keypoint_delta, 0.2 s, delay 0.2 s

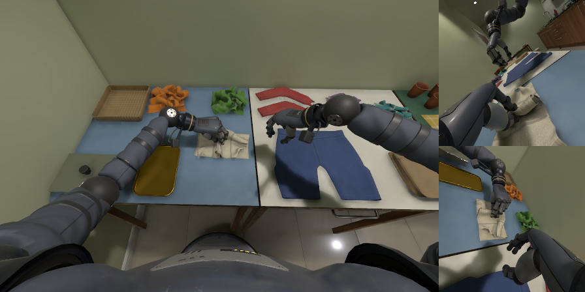R 200 502 360, 0 100 0, -70 0 71, 30, tips 15 24 124, 24 69 126, 6 70 125, -10 40 66, -21 39 60. L 10 593 406, 46 89 0, -89 46 0, 0, tips 14 -35 125, 24 -47 125, 6 -52 126, -10 -42 56, -22 -42 51. Base. Head 0 57. Camera 615, 0 84 54, 100 0 0

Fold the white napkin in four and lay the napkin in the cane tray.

R500500500503500497497500503i500500500m500500500r500500500l501500500 L487508500528487500525482500t502484495i498505498m499506497r500500500l501501501 B500500500
